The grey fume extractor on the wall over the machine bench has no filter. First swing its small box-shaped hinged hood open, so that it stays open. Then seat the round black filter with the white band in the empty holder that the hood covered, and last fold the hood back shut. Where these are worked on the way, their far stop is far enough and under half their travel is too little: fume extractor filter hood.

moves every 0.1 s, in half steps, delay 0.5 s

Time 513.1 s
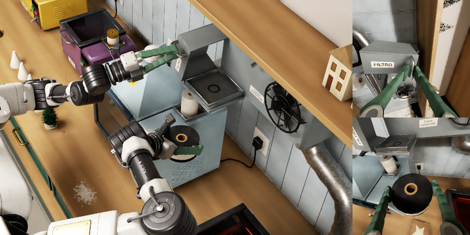C544 R521808552552553567579500438113e507754433 L512766599591479535489404473009e399836617

R506458516501494498500 L498500504
R503480508
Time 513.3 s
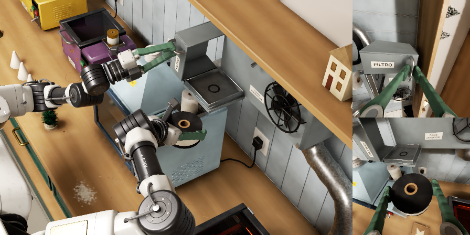C544 R523798557548553569582500443113e506751433 L511766602590477537484403480009e398838616

hold
hold
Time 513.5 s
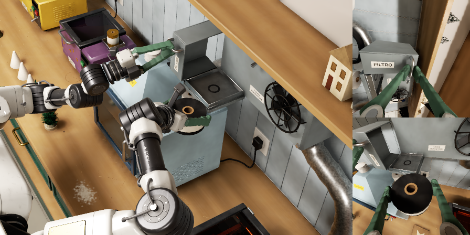C544 R525789560545554572585500447113e505749433 L510767604590476538481403484009e398839616

hold
hold
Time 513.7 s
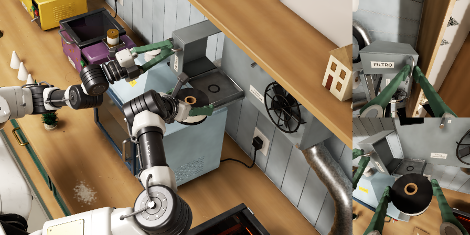C544 R526783563543553573586500449113e504748434 L509767604589476538480403485013e398839616

hold
R512500523e497496518 L483504493
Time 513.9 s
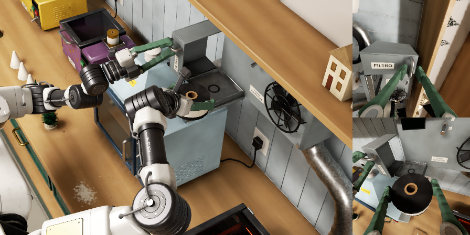C544 R526781563543553573586500450113e504748434 L509767604589476538481403485039e398839616

R528502547e495498541 L467508486
R536502563 L459512484
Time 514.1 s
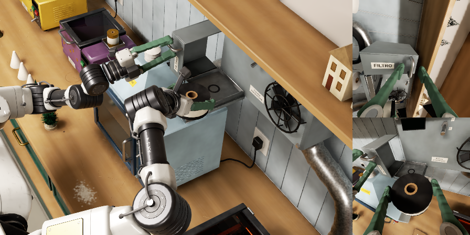C544 R526782563543553573586500450113e504748434 L510767604589476538481403484042e398839616

R539502567500500500500 L457514484
R540502568 L461510483
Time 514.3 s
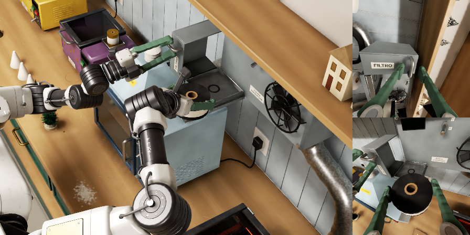C544 R526782563543553573586500450113e504748434 L509767604589476539481403484042e398839616

R540502568 L471508485
R540502568 L483504493
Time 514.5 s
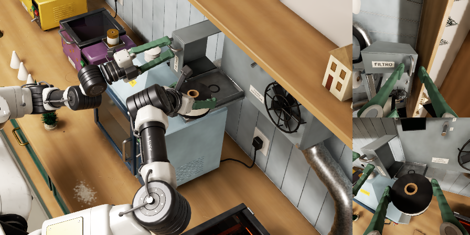C544 R530782570543553573587500450113e504747438 L505768602589476538481403484042e397840616

R538502564
R533508556
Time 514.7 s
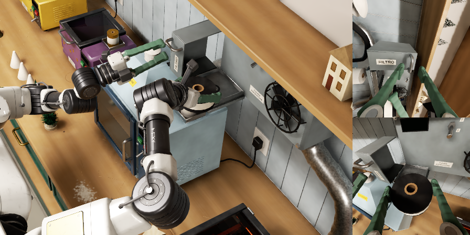C544 R533782576542554573587500450113e503748445 L501769601589476538481403484042e396841616

R525512543
R516520524
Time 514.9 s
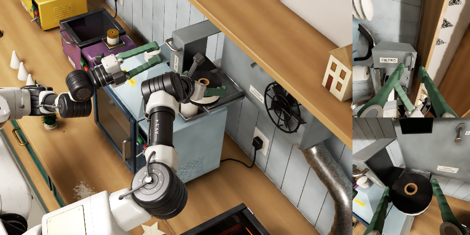C544 R538783583542554573587500450113e502750453 L498770599589476538481403484042e396842616

R507526509
R502524501
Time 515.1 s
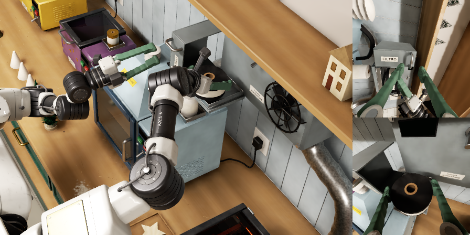C544 R542783590542554573587500450113e500751460 L497770599589476538481403484042e396842615

R500522500
R498518499
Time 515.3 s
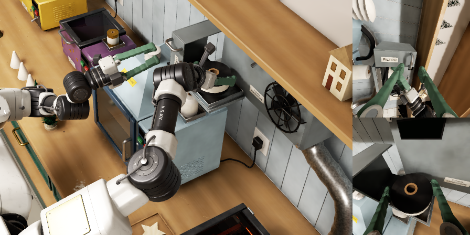C544 R545785595542554573587500450113e499753466 L497770599589476538481403485042e396842615

R498514499
R498506499
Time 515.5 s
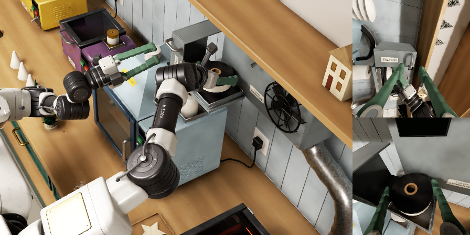C544 R546788597543553573587500450113e499755467 L497770599589476538481403484042e396842615

hold
R500506500
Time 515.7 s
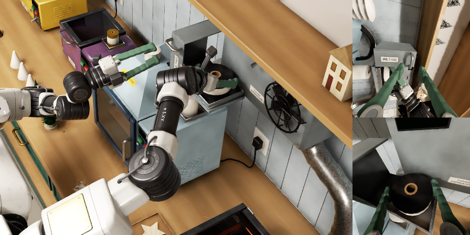C544 R546790596543553573586500450113e500756467 L497770599589476538481403484042e396842615

hold
R500500500500500500500
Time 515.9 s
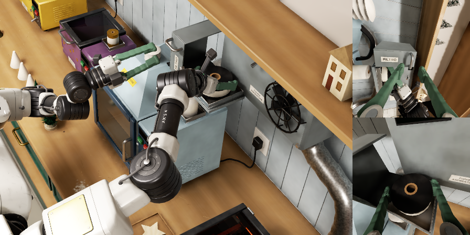C544 R546791597543553573586500450113e500757466 L497770599589476538481403484042e396842615

hold
hold
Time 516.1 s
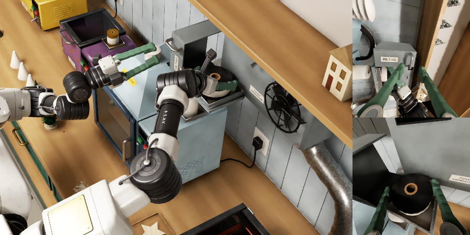C544 R546791596543553573586500450113e500757466 L497770599589476538481403484042e396842615

hold
hold
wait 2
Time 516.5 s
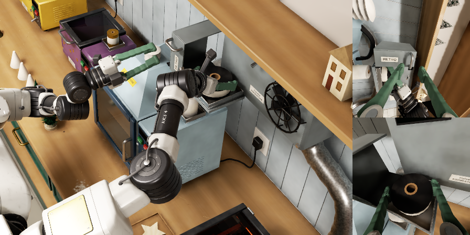C544 R546791596543553573586500450113e500757466 L497770599589476538481403484042e396842615

hold
R500498500500500500511
R500500500
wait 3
R495492491 L506498502
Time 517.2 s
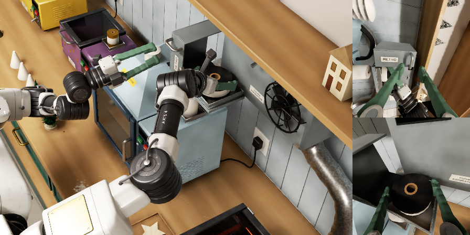C544 R546791596543553573586500450113e500757466 L497770599589476538481403484042e396842615

R486482477 L513496506
R480470461 L517496507
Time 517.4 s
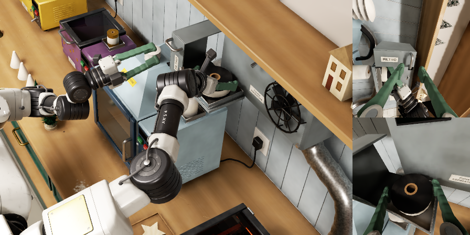C544 R546791596543553573586500450124e500757466 L497770599589476538481403484042e396842615

R473464451 L519496506
R467464440 L519494506
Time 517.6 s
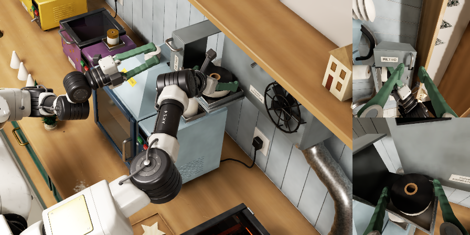C544 R546791596543553573586500450124e500757466 L497770599589476538481403484042e396842615

R460466431 L517494507
R466474418 L515496506
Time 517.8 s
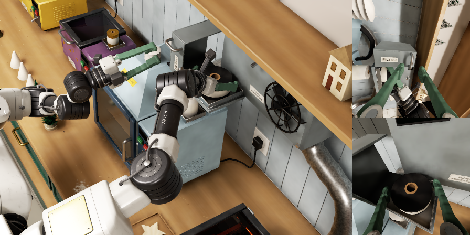C544 R544790594543553573586500450124e501756464 L499770600589476539481403485042e396842616

R474480408 L511498505
R488490401 L510496502
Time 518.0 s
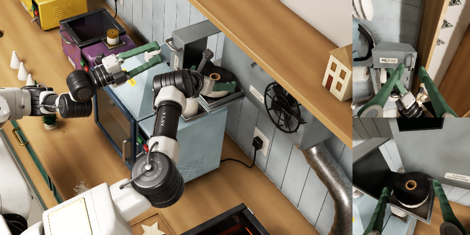C544 R542786589543552574586500450124e502753458 L501769600589476539481403484042e396841616

R502496399e507498403 L510496502
R510500397 L509498504
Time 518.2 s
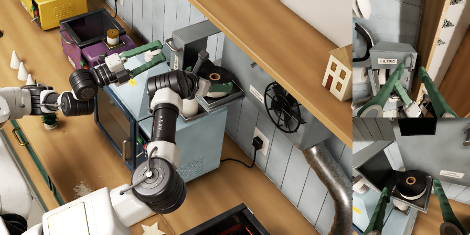C544 R537782582543552574586500450124e503751451 L502769601589476539481403484042e396840616

R507502398 L509498504
R507502398 L509498504
